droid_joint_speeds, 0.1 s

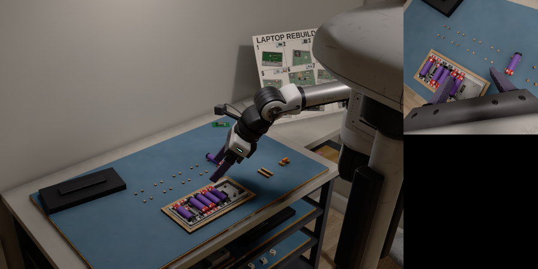R joints 70 96 -95 141 -102 52 23, 619 92 74, 32 43 -85, 78 -62 -2, 84. Torso joints 650. Camera -206 634 732, 75 -45 -50, -51 -86 1

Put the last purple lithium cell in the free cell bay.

[-0.45, 0.11, 0.06, -0.11, -0.32, 0.78, 1.82, 0.24, 0.000]
